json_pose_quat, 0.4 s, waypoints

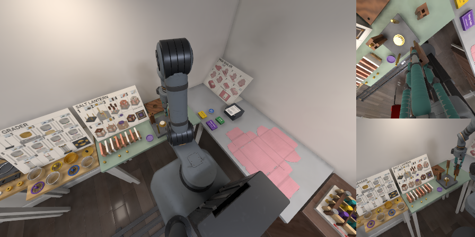R 458 -85 225, 0 -1 -100, 3 -100 1, 36. Base. Camera 2 131 840, 50 -31 -81, -52 -85 0
{"arm": {"position": [0.458, -0.085, 0.225], "rotation": [0.003, 1.000, 0.015, 0.001], "gripper": 0.036}, "base": [0.000, 0.000, 0.000]}

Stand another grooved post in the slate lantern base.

{"arm": {"position": [0.458, -0.085, 0.173], "rotation": [0.003, 1.000, 0.014, 0.001], "gripper": 0.033}}
